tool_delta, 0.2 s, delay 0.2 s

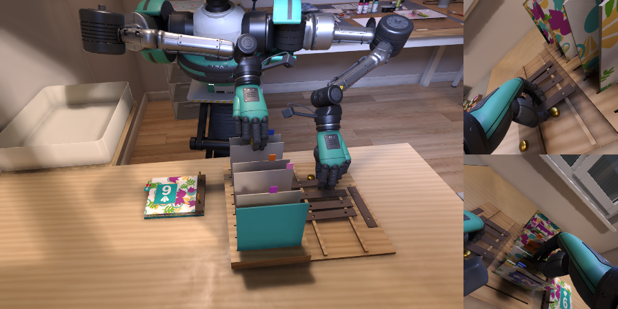R 48 410 533, 1 99 -13, 8 -13 -99, 0, tips 15 39 125, 24 54 126, 7 54 126, -10 40 66, -21 39 60. L 225 545 539, 1 100 0, -7 0 100, 19, tips 15 -29 125, 24 -64 125, 6 -63 126, -10 -40 66, -22 -39 59. Base. Camera 570, -2 64 77, 100 3 0

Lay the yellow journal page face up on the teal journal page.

R495502476500500500499t501515494i498494497m499493496r500500497l501500497 L500500500500500500484t502486496i499505498m500505497r500500497l501500497 B500500500
